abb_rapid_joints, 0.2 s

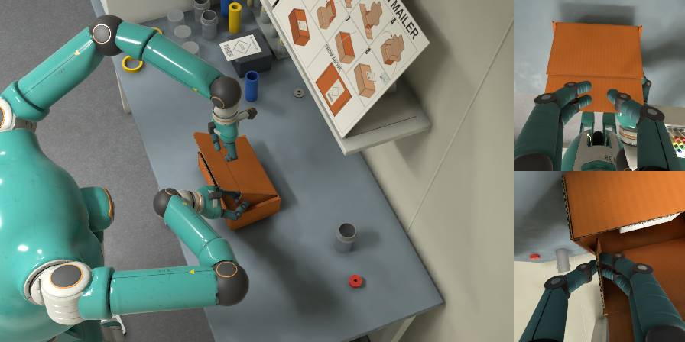R joints 95 46 -92 126 23 -92 32, 516 -78 111, 85 -4 -53, 13 98 15, 0, tips 0 -7 145, 12 7 146, -12 9 146. L joints 133 35 -106 74 -51 80 -35, 503 11 238, -1 0 -100, -1 -100 0, 21, tips 0 20 145, 12 -19 146, -12 -18 147. Torso joints 467. Base. Camera 117 -855 1662, 26 46 -85, 90 -43 4
T_ROB_R: MoveAbsJ [95.0,46.0,-91.9,126.1,23.2,-92.3,31.8], vmax, fine, tool0;
T_ROB_R: g_MoveTo 0.0;
T_ROB_R: Set_thumb [0.0,-7.3,144.5];
T_ROB_R: Set_index [11.5,7.0,145.9];
T_ROB_R: Set_middle [-11.5,8.6,146.3];
T_ROB_L: MoveAbsJ [132.8,35.5,-105.7,74.1,-50.7,79.8,-35.3], vmax, fine, tool0;
T_ROB_L: g_MoveTo 21.2;
T_ROB_L: Set_thumb [0.0,19.5,145.4];
T_ROB_L: Set_index [11.5,-19.2,146.5];
T_ROB_L: Set_middle [-11.5,-18.3,146.8];
Set_torso [467.2];
Set_base [0.0,0.0,0.0];

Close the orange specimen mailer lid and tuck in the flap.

T_ROB_R: MoveAbsJ [95.0,46.0,-91.9,125.9,23.2,-92.2,31.8], vmax, fine, tool0;
T_ROB_R: Set_thumb [0.0,-8.8,144.5];
T_ROB_R: Set_index [11.5,8.5,145.9];
T_ROB_R: Set_middle [-11.5,10.1,146.3];
T_ROB_L: MoveAbsJ [131.8,35.5,-106.1,75.5,-51.6,78.1,-34.6], vmax, fine, tool0;
T_ROB_L: g_MoveTo 21.1;
T_ROB_L: Set_thumb [0.0,18.8,145.6];
T_ROB_L: Set_index [11.5,-19.0,146.4];
T_ROB_L: Set_middle [-11.5,-18.2,146.2];
Set_base [-0.1,-0.1,0.0];
